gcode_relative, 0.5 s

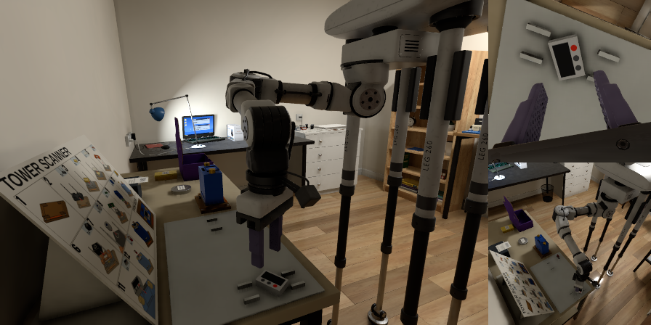R 689 249 893, 1 -1 -100, 85 53 0, 48. Base. Camera 862 607 1160, -34 -91 -24, -93 36 -3

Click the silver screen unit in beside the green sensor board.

G91 G1 X-5.5 Y9.3 Z-34.0
